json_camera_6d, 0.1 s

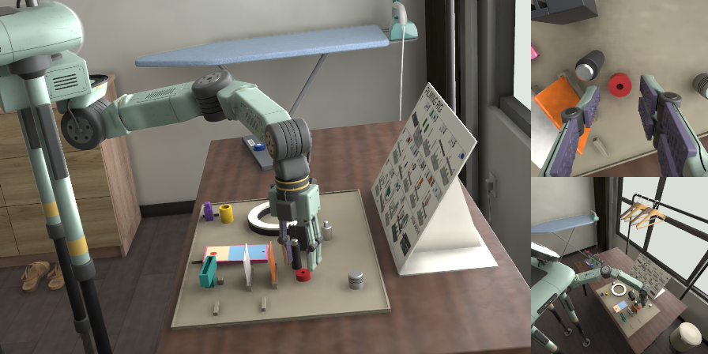R 69 156 1363, 12 92 37, 89 7 -46, 44. Base. Camera 1497, -11 -92 -38
{"arm": {"position": [0.069, 0.156, 1.363], "rotation": [0.449, -0.384, 0.807, 0.886, 0.073, -0.458], "gripper": 0.044}, "base": [0.000, 0.000, 0.000]}

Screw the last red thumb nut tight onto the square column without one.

{"arm": {"position": [0.070, 0.159, 1.364], "rotation": [0.449, -0.383, 0.807, 0.886, 0.072, -0.458], "gripper": 0.044}, "base": [0.000, 0.000, 0.000]}
